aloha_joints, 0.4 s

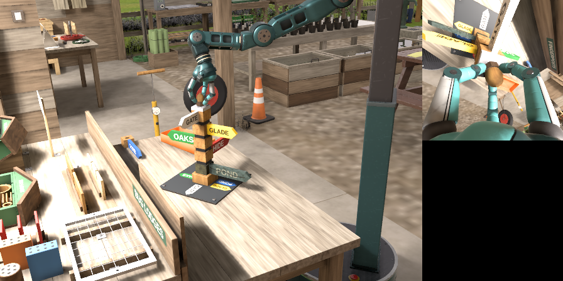R joints -29 60 37 25 -112 54, 570 305 379, 22 0 -98, 91 -35 20, 30, tips 0 -23 152, 19 11 151, -21 12 152. Torso joints 825. Base. Camera -121 1880 892, 36 -86 -38, -93 -37 -5
[-0.507, 1.053, 0.641, 0.445, -1.947, 0.951, 0.20, 0.000, -0.023, 0.152, 0.019, 0.011, 0.151, -0.021, 0.012, 0.152, 0.825, 0.000, 0.000, 0.000]

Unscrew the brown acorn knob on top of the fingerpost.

[-0.508, 1.007, 0.743, 0.496, -1.867, 1.254, 0.23, 0.000, -0.026, 0.152, 0.022, 0.013, 0.152, -0.024, 0.014, 0.152, 0.825, 0.000, 0.000, 0.000]
